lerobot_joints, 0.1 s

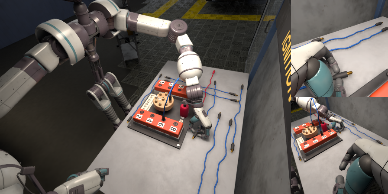R joints 18 82 -11 87 123 -87 -29, 464 -570 248, -49 34 -80, 74 64 -18, 6, tips 24 39 133, 26 77 135, 8 54 93. L joints 84 22 -109 78 63 -25 69, 746 -106 -1, -18 -42 -89, -97 25 8, 6, tips 24 -39 134, 27 -77 134, 8 -54 93. Torso joints 563. Base. Camera 799 -596 807, -43 57 -70, 87 48 -14
{"right_j1.pos": 18.2, "right_j2.pos": 81.7, "right_j3.pos": -10.5, "right_j4.pos": 86.6, "right_j5.pos": 123.1, "right_j6.pos": -87.4, "right_j7.pos": -29.1, "right_grip.pos": 5, "right_thumb_x.pos": 24.4, "right_thumb_y.pos": 39.4, "right_thumb_z.pos": 133.4, "right_index_x.pos": 26.3, "right_index_y.pos": 77.3, "right_index_z.pos": 135.1, "right_middle_x.pos": 8.1, "right_middle_y.pos": 54.4, "right_middle_z.pos": 93.2, "left_j1.pos": 84.1, "left_j2.pos": 21.8, "left_j3.pos": -108.7, "left_j4.pos": 77.5, "left_j5.pos": 63.2, "left_j6.pos": -25.2, "left_j7.pos": 69.4, "left_grip.pos": 5, "left_thumb_x.pos": 24.3, "left_thumb_y.pos": -39.4, "left_thumb_z.pos": 133.5, "left_index_x.pos": 26.9, "left_index_y.pos": -76.7, "left_index_z.pos": 134.3, "left_middle_x.pos": 8.2, "left_middle_y.pos": -54.4, "left_middle_z.pos": 93.0, "t1.pos": 562.9, "forward.pos": 0.0, "left.pos": 0.0, "turn_left.pos": 0.0}

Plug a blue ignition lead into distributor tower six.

{"right_j1.pos": 18.7, "right_j2.pos": 81.3, "right_j3.pos": -10.7, "right_j4.pos": 86.4, "right_j5.pos": 122.7, "right_j6.pos": -87.8, "right_j7.pos": -29.0, "right_grip.pos": 5, "right_thumb_x.pos": 24.3, "right_thumb_y.pos": 39.3, "right_thumb_z.pos": 133.4, "right_index_x.pos": 26.7, "right_index_y.pos": 77.4, "right_index_z.pos": 135.1, "right_middle_x.pos": 8.0, "right_middle_y.pos": 54.4, "right_middle_z.pos": 93.3, "left_j1.pos": 84.1, "left_j2.pos": 21.6, "left_j3.pos": -109.3, "left_j4.pos": 77.1, "left_j5.pos": 63.5, "left_j6.pos": -24.7, "left_j7.pos": 69.4, "left_grip.pos": 5, "left_thumb_x.pos": 24.3, "left_thumb_y.pos": -39.5, "left_thumb_z.pos": 133.3, "left_index_x.pos": 26.6, "left_index_y.pos": -77.6, "left_index_z.pos": 135.3, "left_middle_x.pos": 8.2, "left_middle_y.pos": -54.7, "left_middle_z.pos": 93.5, "t1.pos": 562.6, "forward.pos": -0.1, "left.pos": -0.1, "turn_left.pos": 0.0}
